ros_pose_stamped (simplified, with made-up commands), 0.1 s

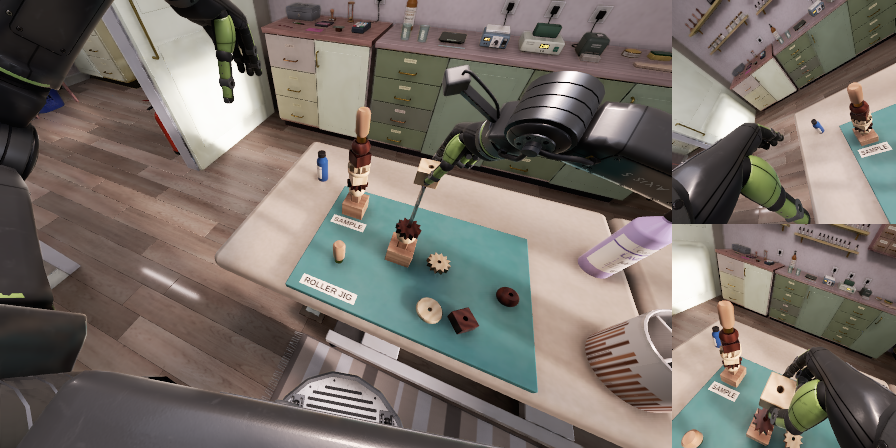R 507 -114 326, 9 36 -93, 97 -24 0, 25, tips 15 19 124, 15 73 125, 6 45 63, -10 42 56, -22 42 51. L 534 248 456, 0 0 -100, -100 0 0, 96, tips 15 12 123, 21 -106 124, 4 -106 125, -13 -107 122, -28 -104 102. Camera 99 13 630, 62 10 -78, 16 -99 0
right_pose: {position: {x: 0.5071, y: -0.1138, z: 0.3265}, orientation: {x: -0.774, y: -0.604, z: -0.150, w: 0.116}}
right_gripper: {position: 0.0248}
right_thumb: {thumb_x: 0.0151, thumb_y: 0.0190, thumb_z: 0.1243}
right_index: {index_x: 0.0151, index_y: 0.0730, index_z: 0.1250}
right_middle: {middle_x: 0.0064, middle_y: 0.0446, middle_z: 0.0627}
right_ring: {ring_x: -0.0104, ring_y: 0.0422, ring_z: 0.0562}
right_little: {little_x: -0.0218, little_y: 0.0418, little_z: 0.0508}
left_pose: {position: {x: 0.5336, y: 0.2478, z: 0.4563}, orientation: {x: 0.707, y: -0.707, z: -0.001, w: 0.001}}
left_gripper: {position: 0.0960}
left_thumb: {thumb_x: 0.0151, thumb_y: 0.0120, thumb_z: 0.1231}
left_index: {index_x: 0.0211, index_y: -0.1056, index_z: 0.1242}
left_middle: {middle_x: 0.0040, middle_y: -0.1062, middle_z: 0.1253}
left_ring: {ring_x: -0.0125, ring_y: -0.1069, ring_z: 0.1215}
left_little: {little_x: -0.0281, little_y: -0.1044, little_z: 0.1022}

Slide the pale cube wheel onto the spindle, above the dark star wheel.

right_pose: {position: {x: 0.5063, y: -0.1140, z: 0.3171}, orientation: {x: -0.774, y: -0.603, z: -0.152, w: 0.120}}
right_gripper: {position: 0.0093}
right_thumb: {thumb_x: 0.0170, thumb_y: 0.0418, thumb_z: 0.1193}
right_index: {index_x: 0.0178, index_y: 0.0512, index_z: 0.1193}
right_middle: {middle_x: 0.0064, middle_y: 0.0447, middle_z: 0.0627}
right_ring: {ring_x: -0.0107, ring_y: 0.0424, ring_z: 0.0560}
right_little: {little_x: -0.0214, little_y: 0.0418, little_z: 0.0507}
left_pose: {position: {x: 0.5329, y: 0.2473, z: 0.4568}, orientation: {x: 0.707, y: -0.707, z: 0.000, w: 0.001}}
